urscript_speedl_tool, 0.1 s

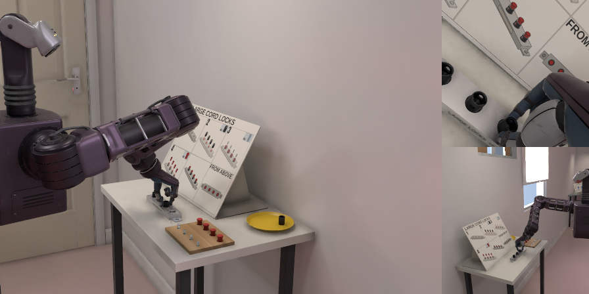R -152 554 1441, 0 100 0, 88 0 48, 6, tips 13 26 105, 13 52 105, 6 37 57, -9 34 51, -18 33 46. Base. Camera 583, 1 25 97, 100 -2 0

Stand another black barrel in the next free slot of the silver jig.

speedl(in_tool([0.000, 0.000, 0.000, 0.00, 0.00, 0.00]), a=5)
rq_move(229)
set_thumb([0.001, -0.021, 0.000])
set_index([-0.001, 0.022, 0.000])
set_middle([0.000, 0.000, 0.000])
set_ring([0.000, 0.000, 0.000])
set_little([0.000, 0.000, 0.000])
set_base([0.000, 0.000, 0.00])
